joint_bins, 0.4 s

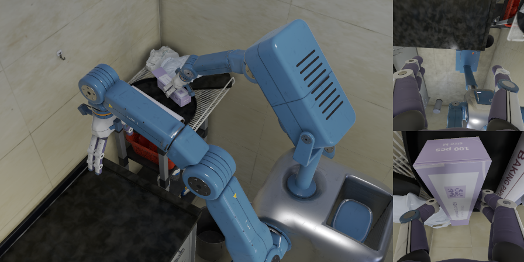R joints 129 15 72 -26 -27 -64, 747 -382 1106, 48 -17 -86, 33 94 0, 51, tips 0 -36 145, 12 32 146, -12 32 147. L joints 156 0 47 0 -108 90, 550 225 1465, -1 0 -100, 0 -100 0, 126, tips 0 75 145, 12 -74 147, -12 -74 147. Torso joints 833. Camera 24 720 2338, 32 -58 -75, -86 -51 3

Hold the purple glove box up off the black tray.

166 121 168 90 114 197 73 128 128 128 128 128 128 128 128 128 127 128 127 128 128 128 255 128 128 128 128 128 128 128 128 128 128
